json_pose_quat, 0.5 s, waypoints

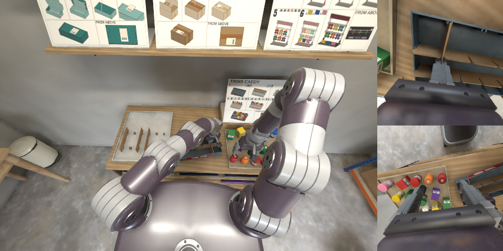R 344 -274 1047, 0 0 -100, 0 100 0, 94. L 500 -122 867, 7 2 -100, -22 98 1, 2. Base. Camera 14 1 1754, 57 2 -82, 4 -100 0
{"right": {"position": [0.344, -0.274, 1.047], "rotation": [0.001, 0.000, -1.000, 0.000], "gripper": 0.094}, "left": {"position": [0.500, -0.122, 0.867], "rotation": [0.039, -0.111, 0.993, 0.007], "gripper": 0.002}, "base": [0.000, 0.000, 0.000]}

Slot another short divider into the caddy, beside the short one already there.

{"right": {"position": [0.345, -0.273, 1.047]}, "left": {"position": [0.501, -0.122, 0.866], "rotation": [0.043, -0.112, 0.993, 0.007], "gripper": 0.026}, "base": [0.000, -0.001, 0.000]}
